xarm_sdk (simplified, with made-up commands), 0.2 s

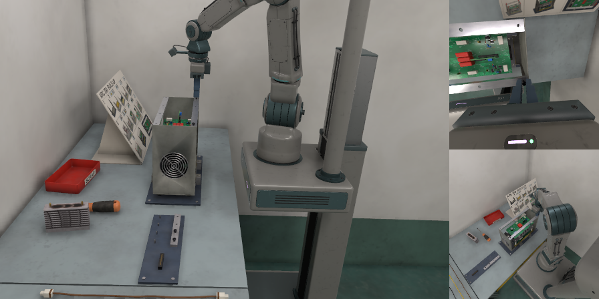R 341 -184 269, 1 -10 -99, 0 -99 10, 8. Base. Camera 320 1250 639, -6 -92 -38, -100 4 6
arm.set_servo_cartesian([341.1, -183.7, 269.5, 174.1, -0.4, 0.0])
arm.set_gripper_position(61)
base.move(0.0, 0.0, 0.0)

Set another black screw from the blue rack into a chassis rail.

arm.set_servo_cartesian([341.8, -183.0, 267.7, 174.1, -0.4, 0.0])
arm.set_gripper_position(43)
base.move(0.1, 0.0, 0.0)
